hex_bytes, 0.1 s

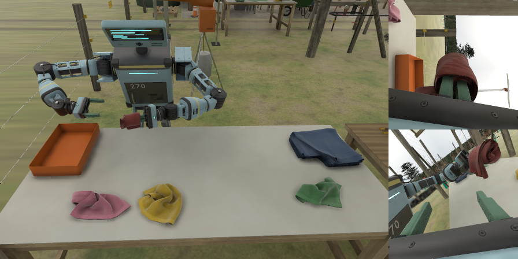R -497 674 1126, 100 -2 -3, -2 35 -94, 86. L -293 657 985, -87 -7 -50, -6 -97 23, 4. Base. Camera 931, 1 58 81, 100 -1 0

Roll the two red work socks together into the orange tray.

81D80D8027A784E8BE379800800800800800800FB7800800800
